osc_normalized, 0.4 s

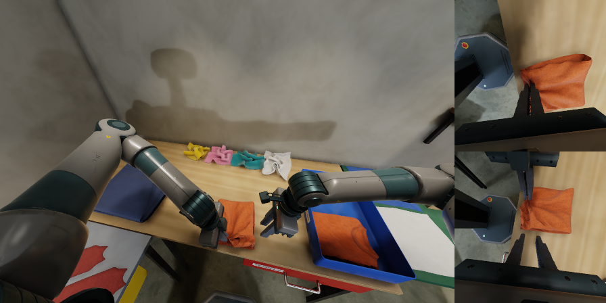R 390 -80 111, -1 24 -97, 100 0 0, 30. L 363 64 41, 10 -23 -97, 99 0 10, 4. Base. Camera 139 14 675, 75 12 -65, 16 -99 0

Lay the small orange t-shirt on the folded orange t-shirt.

[0.000, 0.000, 0.000, 0.000, 0.000, 0.000, 0.54, 0.013, -0.003, 0.011, -0.003, 0.030, 0.002, 0.53, 0.000, 0.000, 0.000]
